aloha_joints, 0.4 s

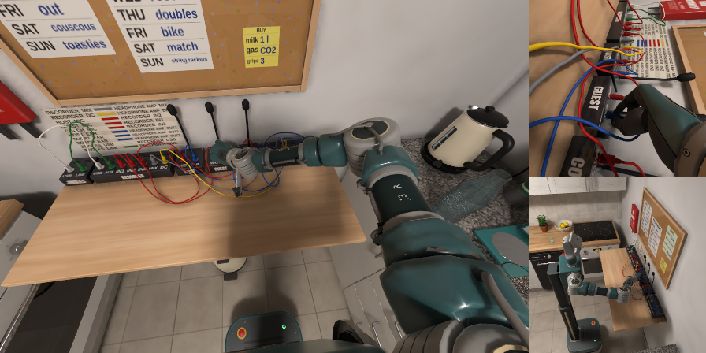R joints 82 19 -114 83 -3 -31 45, 680 77 986, 77 -10 -63, 24 96 14, 0, tips 13 39 124, 16 60 126, 6 45 63, -10 43 56, -22 42 51. Torso joints 811. Base. Head -7 52. Camera 129 -11 1526, 62 -7 -78, -12 -99 0
[1.427, 0.331, -1.995, 1.450, -0.046, -0.535, 0.794, 0.00, 0.013, 0.039, 0.124, 0.016, 0.060, 0.126, 0.006, 0.045, 0.063, -0.010, 0.043, 0.056, -0.022, 0.042, 0.051, 0.811, 0.000, 0.000, 0.000, -0.121, 0.900]

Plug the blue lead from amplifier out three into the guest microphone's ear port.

[1.425, 0.331, -1.996, 1.448, -0.047, -0.535, 0.794, 0.02, 0.013, 0.036, 0.124, 0.015, 0.062, 0.126, 0.006, 0.045, 0.062, -0.010, 0.043, 0.056, -0.021, 0.042, 0.051, 0.811, 0.000, 0.000, 0.000, -0.120, 0.900]
